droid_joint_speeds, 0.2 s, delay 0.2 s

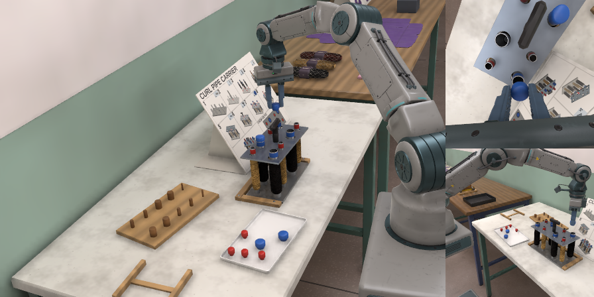R joints 58 53 24 60 -19 71 26, 517 -474 222, 0 1 -100, 88 47 1, 25. Torso joints 572. Base. Camera 62 1058 906, 35 -82 -46, -94 -34 -10

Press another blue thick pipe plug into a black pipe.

[-0.01, 0.04, -0.01, -0.01, 0.00, -0.02, 0.00, 1.00, 0.000, 0.000, 0.000, 0.00]
